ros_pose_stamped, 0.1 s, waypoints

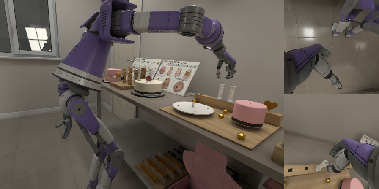R 576 -443 998, -1 0 -100, 87 -48 -1, 38, tips 15 20 125, 24 73 125, 6 73 125, -10 40 66. L -192 225 534, -69 -61 -40, -40 -14 91, 96, tips 15 12 123, 21 -106 124, 4 -106 125, -13 -107 122. Base. Camera -303 -889 1079, 56 79 -24, 82 -57 6
right_pose: {position: {x: 0.5756, y: -0.4434, z: 0.9985}, orientation: {x: -0.861, y: -0.508, z: 0.004, w: 0.004}}
right_gripper: {position: 0.0384}
right_thumb: {thumb_x: 0.0150, thumb_y: 0.0199, thumb_z: 0.1245}
right_index: {index_x: 0.0241, index_y: 0.0733, index_z: 0.1252}
right_middle: {middle_x: 0.0061, middle_y: 0.0734, middle_z: 0.1251}
right_ring: {ring_x: -0.0102, ring_y: 0.0403, ring_z: 0.0657}
left_pose: {position: {x: -0.1917, y: 0.2246, z: 0.5338}, orientation: {x: 0.733, y: -0.403, z: -0.186, w: 0.515}}
left_gripper: {position: 0.0960}
left_thumb: {thumb_x: 0.0151, thumb_y: 0.0120, thumb_z: 0.1231}
left_index: {index_x: 0.0211, index_y: -0.1057, index_z: 0.1242}
left_middle: {middle_x: 0.0040, middle_y: -0.1062, middle_z: 0.1253}
left_ring: {ring_x: -0.0125, ring_y: -0.1069, ring_z: 0.1216}
base: {forward: 0.0000, left: 0.0000, turn_left: 0.000}

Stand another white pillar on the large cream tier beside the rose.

right_pose: {position: {x: 0.5760, y: -0.4423, z: 0.9901}, orientation: {x: -0.861, y: -0.509, z: 0.003, w: 0.002}}
right_gripper: {position: 0.0383}
right_thumb: {thumb_x: 0.0151, thumb_y: 0.0196, thumb_z: 0.1245}
right_index: {index_x: 0.0240, index_y: 0.0728, index_z: 0.1252}
right_middle: {middle_x: 0.0061, middle_y: 0.0730, middle_z: 0.1251}
right_ring: {ring_x: -0.0102, ring_y: 0.0409, ring_z: 0.0650}
left_pose: {position: {x: -0.1911, y: 0.2252, z: 0.5332}, orientation: {x: 0.734, y: -0.406, z: -0.183, w: 0.513}}
base: {forward: -0.0005, left: 0.0000, turn_left: 0.000}
